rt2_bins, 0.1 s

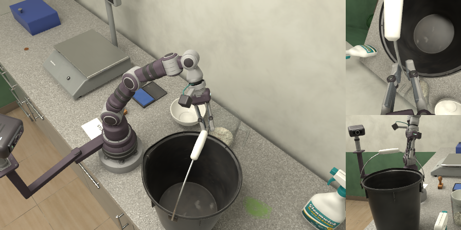R 300 121 1271, 46 -5 -88, -67 -67 -32, 10. Camera 606 -292 1891, -48 45 -75, 67 74 1

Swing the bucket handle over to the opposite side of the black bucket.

0 128 127 129 137 127 134 227
